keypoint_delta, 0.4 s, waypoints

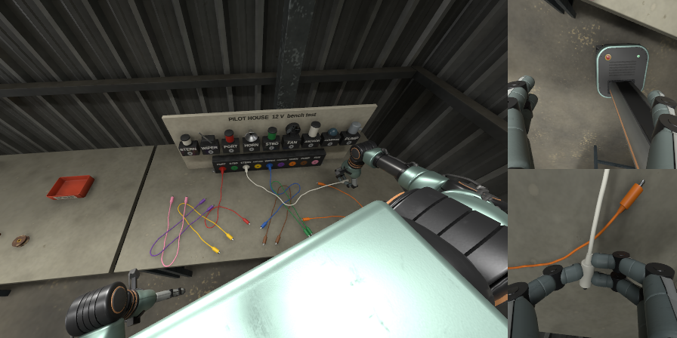R 446 718 456, 9 99 4, -39 0 92, 6, tips 0 -18 130, 12 6 133, -12 5 133. L -303 667 -20, 1 100 0, 93 -1 36, 126, tips 0 75 145, 12 -74 147, -12 -74 147. Base. Head -26 53. Camera 798, 0 80 60, 100 0 0

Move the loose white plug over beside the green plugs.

R366494406493500498507500489t500522486i500481487m500480486 L500500499 B500500500
